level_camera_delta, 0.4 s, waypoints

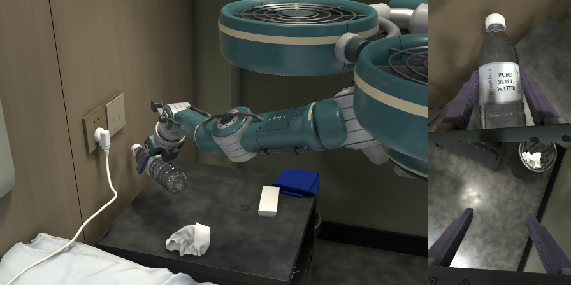R 559 546 1194, -38 91 14, 6 -13 99, 80. L -165 607 1173, -35 77 53, 83 0 56, 56. Camera 1199, -1 42 91, 100 2 0

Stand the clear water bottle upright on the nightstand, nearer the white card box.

R499499501500500500500 L506497499502496503490
